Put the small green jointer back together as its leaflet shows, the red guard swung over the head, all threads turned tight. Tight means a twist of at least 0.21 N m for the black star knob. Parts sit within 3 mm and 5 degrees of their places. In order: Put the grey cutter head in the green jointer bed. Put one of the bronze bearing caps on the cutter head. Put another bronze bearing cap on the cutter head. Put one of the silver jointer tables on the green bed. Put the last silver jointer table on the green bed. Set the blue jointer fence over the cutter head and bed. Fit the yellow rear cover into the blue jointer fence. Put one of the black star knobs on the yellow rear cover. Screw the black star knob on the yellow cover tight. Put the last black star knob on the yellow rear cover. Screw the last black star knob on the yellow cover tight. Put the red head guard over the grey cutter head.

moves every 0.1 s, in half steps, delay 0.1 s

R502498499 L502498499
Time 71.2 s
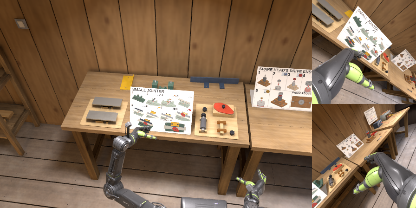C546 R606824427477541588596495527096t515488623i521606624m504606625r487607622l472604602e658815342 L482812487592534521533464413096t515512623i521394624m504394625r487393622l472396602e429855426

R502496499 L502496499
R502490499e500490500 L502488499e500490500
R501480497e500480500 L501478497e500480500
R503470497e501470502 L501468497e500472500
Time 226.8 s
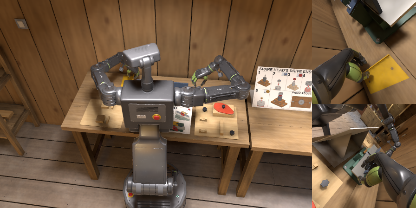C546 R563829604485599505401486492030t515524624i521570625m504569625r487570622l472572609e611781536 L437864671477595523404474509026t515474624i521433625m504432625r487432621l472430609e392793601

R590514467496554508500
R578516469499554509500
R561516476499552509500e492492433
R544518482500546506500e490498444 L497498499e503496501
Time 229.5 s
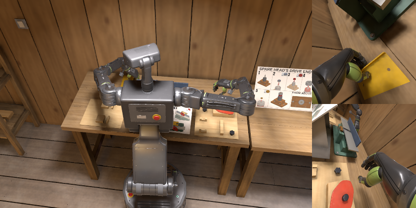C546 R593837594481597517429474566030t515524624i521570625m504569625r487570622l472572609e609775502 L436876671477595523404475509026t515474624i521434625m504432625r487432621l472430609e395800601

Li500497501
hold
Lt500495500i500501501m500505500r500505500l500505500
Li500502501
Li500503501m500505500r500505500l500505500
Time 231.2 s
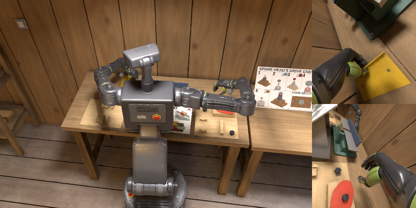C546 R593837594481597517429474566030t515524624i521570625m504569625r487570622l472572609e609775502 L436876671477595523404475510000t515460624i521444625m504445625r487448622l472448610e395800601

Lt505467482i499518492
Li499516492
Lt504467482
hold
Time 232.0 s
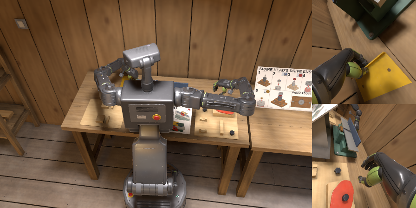C546 R593837594481597517429474566030t515524624i521570625m504569625r487570622l472572609e609775502 L436877671477595523404475510000t516460624i523447624m504448625r487450621l472449609e395800600

L502470499500496500500
L504458501500488500500i497517492
L507452502501480502500e491466505
L511442502499470503500e494456506
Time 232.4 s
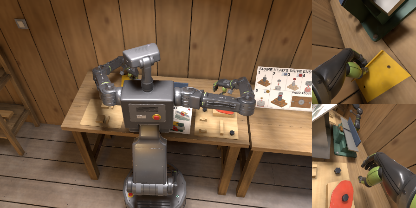C546 R593837594481597517429474566030t515524624i521570625m504569625r487570622l472572609e609775502 L437871671476595522403475504000t517459624i524446624m504448625r488452620l472449609e394798600

L518432504499462503500e496454506
L531426508499458503500e507452508
L542422510499452503500e523450515
L555424510499450503500i495518491r501501500e536448517
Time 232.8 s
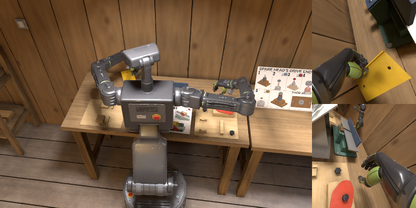C546 R593837594481597517429474566030t515524624i521570625m504569625r487570622l472572609e609775502 L442857673469594513407473476000t517460624i525446624m504448625r488451620l472449609e393788602

L563432505497450503500e550450520
L575436502496448501500e564456519
L584446497498448501500t502468482i501518492r500501499e575460518
L593454487498450501500e585464516
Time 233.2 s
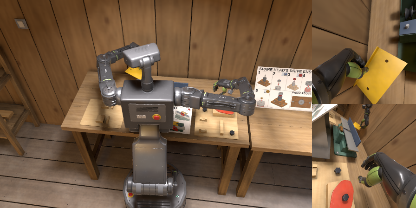C546 R593837594481597517429474566030t515524624i521570625m504569625r487570622l472572609e609775502 L457843674466594498424471442000t518458623i517445624m504449624r489452620l472449609e403778606

L600460476496450501500e591472509
L601468467498452501500t499469482i499520490m501507496e589478504
L599482457498456501500e589484499
L592492449497460499500e582488496
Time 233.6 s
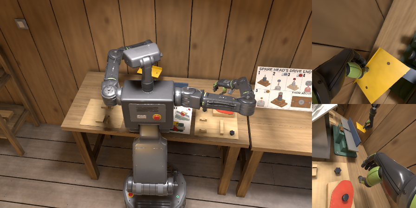C546 R593837594481597517429474566030t515524624i521570625m504569625r487570622l472572609e609775502 L479836668468594485450470419000t519459623i522445625m505449625r488453619l472449609e421771608

L583500446497466499500e570504494
L564508449497472499500t498468482i498519491e554520495
L549514454496476499500e538536494
L533514467497484499500e529538498
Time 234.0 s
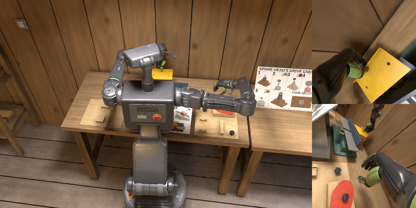C546 R593837594481597517429474566030t515524624i521570625m504569625r487570622l472572609e609775502 L497838657474593476471469410000t519459623i520445624m505448625r488453619l472449609e435771607

L518516479498490501500e518532496
L506508487t498469483
hold
L499496496499500498500
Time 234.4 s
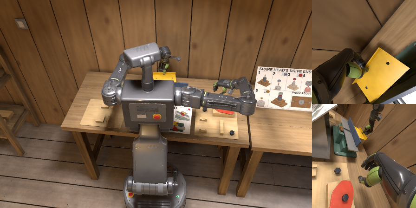C546 R593837594481597517429474566030t515524624i521570625m504569625r487570622l472572609e609774502 L501841653475593474477468408000t517458623i518445624m505448625r488453619l473449609e439777607

hold
Lt497469483
L496496495499504498500
L493498492499508498500e491512503
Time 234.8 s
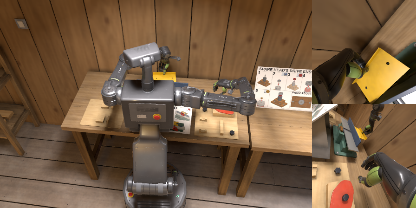C546 R593837594481597517429474566030t515524624i521570625m504569625r487570622l472572609e609775502 L501841653475593474476468408000t517458623i518445624m505448625r488453619l472449609e439777607

L491500488499512498500e484520502
L491500486499516496500e480524503
L491498488499514496500e484524502
Re501500504 L493498492497510499500
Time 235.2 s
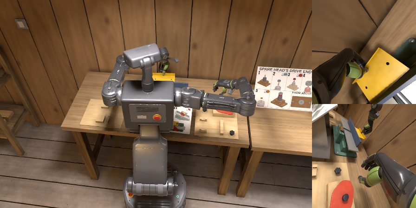C546 R593837594481597517429474566030t515524624i521570625m504569625r487570622l472572609e609776502 L500842651475594476466469411000t517458623i518445624m505448625r488453619l472449609e434781608

L496498495497506499500
L497498497
Lt496469483
Li502520490
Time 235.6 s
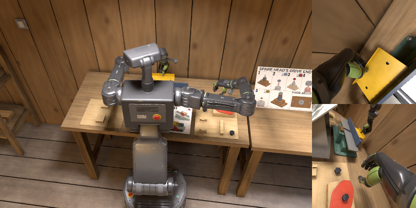C546 R593837594481597517429474566030t515524624i521570625m504569625r487570622l472572609e609776502 L499842651475594477463468413000t517458623i518445624m505448625r488453619l472449609e432783608

hold
L499504498
L501512497
L501516496499502503500
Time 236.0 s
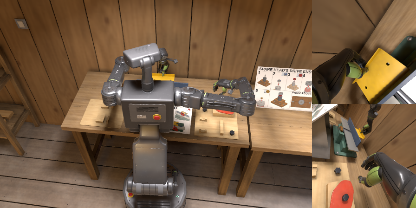C546 R593837594481597517429474566030t515524624i521570625m504569625r487570622l472572609e609775502 L499844651475594477463468413000t516459623i519445624m505448625r488453619l472449609e432784608

L499516496
L499512496
hold
hold
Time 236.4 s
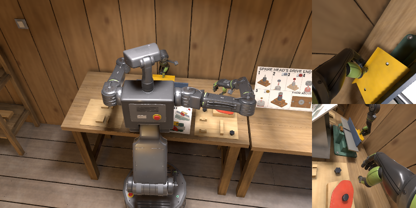C546 R593837594481597517429474566030t515524624i521570625m504569625r487570622l472572609e609775502 L500847651473593476463467413000t516458623i519445624m505448625r488452620l472449609e433786608

hold
R495498498499498498500t500493500i500507500m500507500r500507500l500507500 L497496497502500499500t498477489i501516493m499507497
R490498497499494498500t500490500i500510500m500510500r500510500l500509500 Lt498492497i501505498m500502499
R486500497497490497500l500508500 Lt500501500i500499500m500499500r500499500l500499500
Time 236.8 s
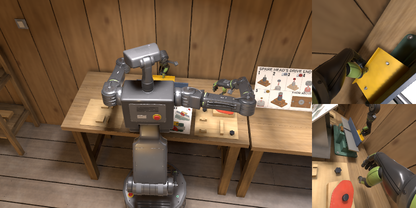C546 R593838594481597517428475565037t515521624i521573625m504573625r487573622l472576609e609775502 L500847650474594478463469413000t517459623i520445625m504448625r488453619l472449609e433786608

R483500495495488493500l500504500 L497496499t499503500i499497500m501496500r500496500l500496500
R476504494495486493500 Lt499505500i499495500m501494500r500494500l500494500
R469508492495484491500 L497494499t498512500i500488500m500487500r500485501l500486500
R465514491494480489500 L497482499t498512500i501491500m499491500r499487502l500489500
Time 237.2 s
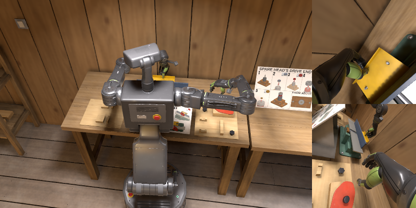C546 R589839593484598512421480558050t515515624i521580625m504579625r487580622l472582609e609775504 L500847651474594477463468413006t516463624i519440625m505443625r488448619l473444609e433786608

R461520491492478490500 L497466497t499508500i501496500m499493500r499489502
R454528489491476488500 L497452497r499494501l500495500
R454536489493476486500 L495446498499500498500i501501501
R461538491495476487500 L486456492503504497500
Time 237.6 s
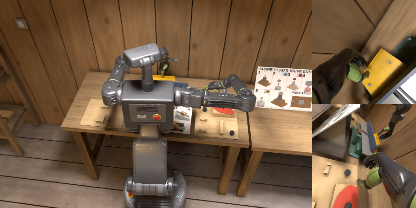C546 R580845591492600504411491544050t515514624i521580625m504579625r487580622l472582609e611776510 L500839651474594477463468413024t515473624i520434625m505434625r487435621l473433609e432783608

R467540491496478489500 L472470489507510495500r500499500e455480504
R474538493496482489500 L456476484509516490500
R481534494498484490500 L437474478510520488500
R486528497499486492500 L411476473512520487500
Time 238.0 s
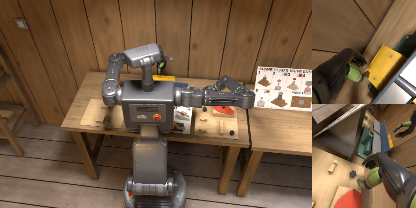C546 R574855590501600500404501529050t515514624i521580625m504579625r487580622l472582609e612778518 L491832648478597487451477416024t515473624i521434626m505434625r487433621l473432610e415779608

R490524497498488494500 L394480466510518488500
R495518498499492496500 L384486463509518488500
R497512497501496496500 L384490463509518488500e366504442
L384494463507516489500
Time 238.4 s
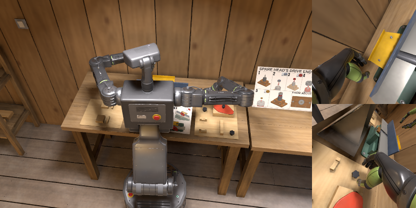C546 R573859589505600499403505522050t515514624i521580625m504579625r487580622l472582609e612780522 L470829642485599497439488421024t515473624i521434626m505434625r487433621l473432610e392780602

L382496462507514489500
R499496498500500500500 L383498464507514489500
R497498499 L383502464505516490500
L381502467505516490500e415500384
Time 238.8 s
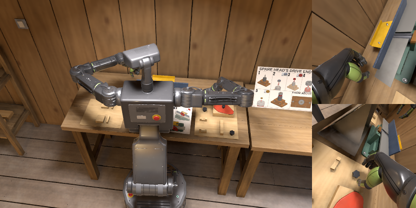C546 R573860589505600499403505522050t515514624i521580625m504579625r487580622l472582609e612780522 L445829634494600504430498428024t515473624i521434626m505434625r487433621l473432610e365782583

L381504467505514490500e429492381
L383506466506516487500
L385512465506518487500
L386514467506518487500
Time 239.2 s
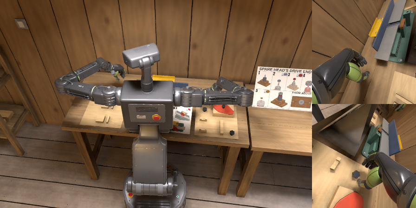C546 R573860589505600499403505522050t515514624i521580625m504579625r487580622l472582609e612780522 L419830627504600508422508438024t515473624i521434626m505434625r487433621l473432610e349782556

L393518469505520485500
L415522476505520485500
L441524483505520485500
L462520488504516488500
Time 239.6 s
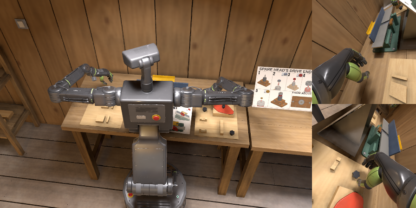C546 R573860589505600499403505522050t515514624i521580625m504579625r487580622l472582609e612780522 L399835621517598511416520450024t515473624i521434626m505434625r487433621l473432610e344780538

L476514494504510492500
L488506496501506496500
hold
hold
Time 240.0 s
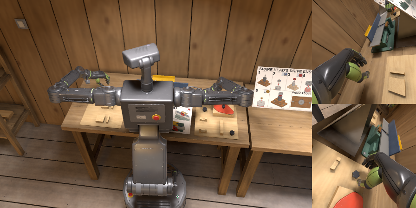C546 R573860589505600499403505522050t515514624i521580625m504579625r487580622l472582609e612780522 L394837620523597511414526456024t515473624i521434626m505434625r487433621l473432610e344780536

hold
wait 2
R502500499 L502498499
hold
R502500499 L502498499
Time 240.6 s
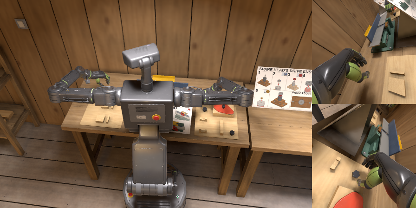C546 R573860589505600499403505522050t515514624i521580625m504579625r487580622l472582609e612780522 L394837620523597511414526456024t515473624i521434626m505434625r487433621l473432610e344780537

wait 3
Rt500497501i500504501m500502500r500499500
Rt500489502i501512502m501508501r500485494l501493500
Rt500480501i502517501m501518501r501466477l504473492
Rt500478498i502521498m502523500r502464458l507458471
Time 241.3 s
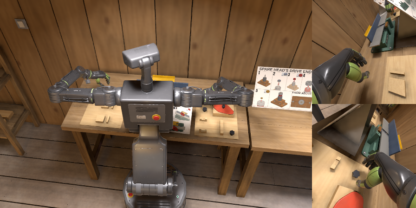C546 R573860589505600499403505522064t515507626i522588627m504584626r487571619l473577609e612780522 L395837621523597511414526456024t515473624i521434626m505434625r487433621l473432610e344780537

Rt500484497m502519499r504478455l505467458
Rr502493471l504487462
Rr500499486l501498480
Rl501500494
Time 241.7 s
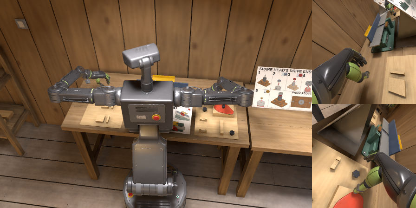C546 R573860589505600499403505522096t515488623i524605624m506606626r490540571l478539566e612780522 L395837621523597511414526456024t515473624i521434626m505434625r487433621l473432610e344780537

R501500497t500505501i500495501m500494500r500500496l501500496
R501512497500498500500t500512501i500488501m500488500
R504526499t500513501i500487501
R504536499500498500500t500513500i500489500m500489500l500500499
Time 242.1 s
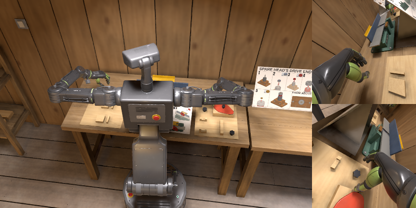C546 R573862589505600499402505521086t515496624i523596626m506598625r490540566l479539560e612780523 L395837620523597511414526456024t515473624i521434626m505434625r487433621l473432610e344780537

R502538499t500512500i500490500m500488500
R499534498t500513500i500490500m500488500
R499528498t500507500i500491500m500489500
R501514497t500505500i500496500m500495500
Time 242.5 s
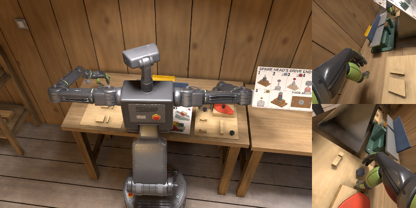C546 R574870589505600499402505521058t515511624i523583626m506584626r490540566l479539560e612782526 L395837621523597511414526456024t515473624i521434626m505434625r487433621l473432610e344780537

Rt500499500i500500499m500499500
Rt500509499i500496499m500496499r500500499l500500499
Rt500501500i500498500m500499500r499500500
Rt500507499i500496500m500495499r500500499l500500499
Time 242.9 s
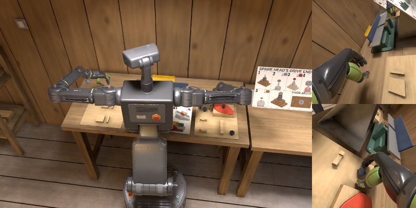C546 R574872589505600499402506521046t515517624i523578625m506578625r490540565l479539559e612783527 L395837621523597511414526456024t515473624i521434626m505434625r487433621l473432610e344780537

Rt500503500i500496500m500495500r500500501l500500501
Ri500495500
Rt500503500i500496500m500496500
Ri500496500m500496500
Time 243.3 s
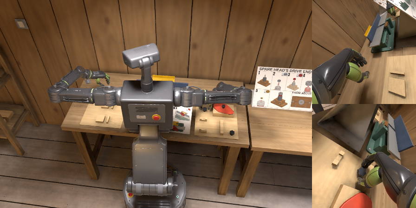C546 R574872589505600499402506521039t515520624i523574625m506574625r490540566l478539560e612783527 L395837621523597511414526456024t515473624i521434626m505434625r487433621l473432610e344780537

Rt500503500i500496500m500496500l501500499
Ri500496500m500496500
Rt500503500i500496500m500496500
Rt500503500i500496500m500496500
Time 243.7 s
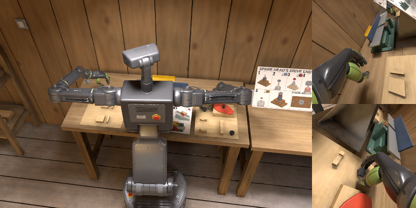C546 R574871589505600499402506521032t515523624i523570625m506569625r490540566l479539560e612783527 L395837621523597511414526456024t515473624i521434626m505434625r487433621l473432610e344780537

Rt500503500i500496500m500496500
Rt500498500i500496500m500501500
Rt500505499i500498499m500498499r500500499
Rt501513497i499496498m500495498r500500497l500500498
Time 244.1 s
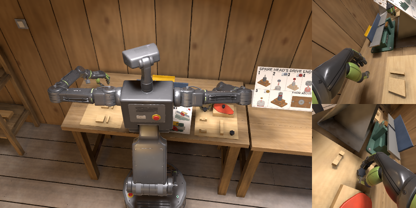C546 R574871589505600499402506521029t515522624i524566625m506567625r490540566l479539559e612783527 L395837621523597511414526456024t515473624i521434626m505434625r487433621l473432610e344780537

Rt502520495i499494498m500492497l500500497
Rt502517496i499493498r500500497
Rt501516496i499491498m499492497r500500497l501501497
Rr500500497
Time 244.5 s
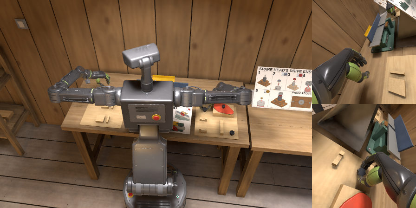C546 R574871589505600499402506521026t516526624i523567625m507566625r490540563l479539557e612783527 L395837621523597511414526456024t515473624i521434626m505434625r487433621l473432610e344780537

Rr500500497l501501498
Rt501516496r500500497l500500498
R500498500
R500484500i499492498r500501497l500500498
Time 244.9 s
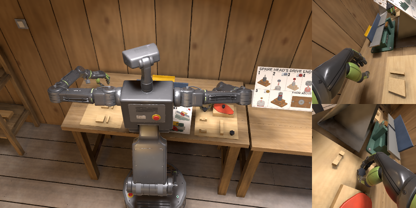C546 R574871589505600499402506521025t515526624i523566625m506566624r490540559l479540554e612783527 L395837621523597511414526456024t515473624i521434626m505434625r487433621l473432610e344780537

R498468501500498500500
R491454503500490500500
R483444506500482500500r499501499l500501499
R475428513500474500500
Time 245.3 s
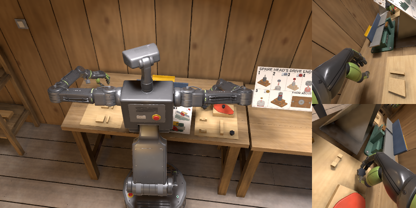C546 R572864590506600499401506516025t515526624i523566625m506566624r490541557l479540552e612782526 L395837620523597511414526456024t515473624i521434626m505434625r487433621l473432610e344780537

R466416519500468500500
R452410526500464500500r500502499l500501499
R438410535498462501500
R427418544498462501500e486500595
